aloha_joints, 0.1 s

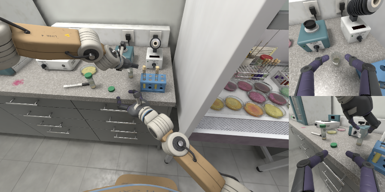R joints 14 -6 -48 94 4 -30 94, 457 126 54, 72 67 -21, 68 -73 0, 47, tips 0 -32 146, 0 32 147. L joints 102 17 -117 82 -36 -26 -132, 636 131 93, 75 -17 -64, -22 -97 0, 41, tips 0 29 146, 0 -28 146. Torso joints 524. Camera 98 7 480, 65 5 -76, 8 -100 0
[1.781, 0.303, -2.043, 1.424, -0.629, -0.450, -2.309, 0.32, 0.000, 0.029, 0.146, 0.000, -0.028, 0.146, 0.244, -0.110, -0.833, 1.638, 0.072, -0.519, 1.644, 0.37, 0.000, -0.032, 0.146, 0.000, 0.032, 0.147, 0.524]

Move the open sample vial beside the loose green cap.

[1.765, 0.292, -2.049, 1.394, -0.609, -0.444, -2.324, 0.33, 0.000, 0.029, 0.146, 0.000, -0.029, 0.146, 0.244, -0.110, -0.833, 1.638, 0.072, -0.518, 1.645, 0.37, 0.000, -0.032, 0.146, 0.000, 0.032, 0.147, 0.524]
